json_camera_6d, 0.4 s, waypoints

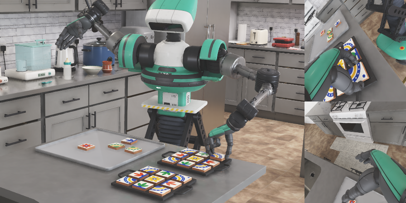R -350 -258 2117, -11 75 -65, -89 21 39, 96, tips 15 -12 123, 21 106 124, 4 106 125, -13 107 122, -28 104 102. L 254 201 1907, -4 98 22, 82 16 -55, 45, tips 15 -16 124, 24 -77 125, 6 -77 125, -10 -43 56, -22 -42 51. Base. Camera 632, 3 -98 -21
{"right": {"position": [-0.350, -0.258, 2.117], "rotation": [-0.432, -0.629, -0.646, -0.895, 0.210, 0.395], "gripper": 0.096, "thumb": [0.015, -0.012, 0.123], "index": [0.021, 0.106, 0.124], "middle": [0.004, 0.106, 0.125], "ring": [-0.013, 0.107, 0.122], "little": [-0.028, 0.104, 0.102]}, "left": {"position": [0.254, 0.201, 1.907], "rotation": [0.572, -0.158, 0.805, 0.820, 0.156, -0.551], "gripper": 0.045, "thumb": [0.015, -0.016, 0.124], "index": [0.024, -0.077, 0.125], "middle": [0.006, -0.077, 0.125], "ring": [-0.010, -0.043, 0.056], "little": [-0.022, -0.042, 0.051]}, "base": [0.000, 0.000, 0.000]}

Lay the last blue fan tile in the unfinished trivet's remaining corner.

{"right": {"position": [-0.350, -0.258, 2.117], "rotation": [-0.433, -0.629, -0.646, -0.895, 0.210, 0.395], "gripper": 0.096, "thumb": [0.015, -0.012, 0.123], "index": [0.021, 0.106, 0.124], "middle": [0.004, 0.106, 0.125], "ring": [-0.013, 0.107, 0.122], "little": [-0.028, 0.104, 0.102]}, "left": {"position": [0.254, 0.207, 1.908], "rotation": [0.572, -0.157, 0.805, 0.820, 0.156, -0.551], "gripper": 0.031, "thumb": [0.015, -0.028, 0.123], "index": [0.023, -0.071, 0.125], "middle": [0.006, -0.071, 0.124], "ring": [-0.010, -0.043, 0.056], "little": [-0.021, -0.042, 0.051]}, "base": [0.000, 0.000, 0.000]}
